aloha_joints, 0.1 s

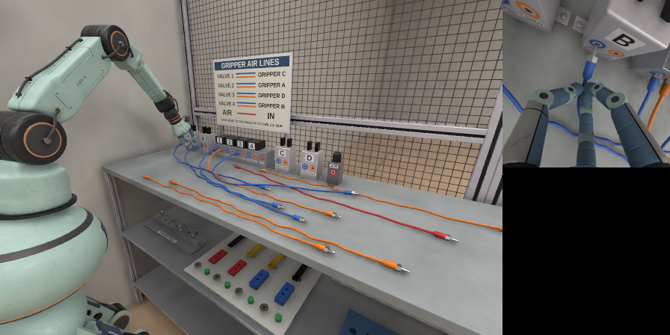R joints -24 39 86 -35 32 148, 613 212 58, 42 -9 -90, -13 -99 4, 0, tips 0 -14 147, 7 0 150, -3 1 148. Torso joints 286. Base. Camera -127 -748 366, 74 58 -34, 61 -79 -2
[-0.424, 0.689, 1.493, -0.608, 0.558, 2.575, 0.00, 0.000, -0.014, 0.147, 0.007, 0.000, 0.150, -0.003, 0.001, 0.148, 0.286, 0.000, 0.000, 0.000]

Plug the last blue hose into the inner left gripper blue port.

[-0.420, 0.697, 1.483, -0.605, 0.557, 2.570, 0.07, 0.000, 0.000, 0.140, -0.017, -0.010, 0.134, 0.017, -0.010, 0.134, 0.286, 0.000, 0.000, 0.000]
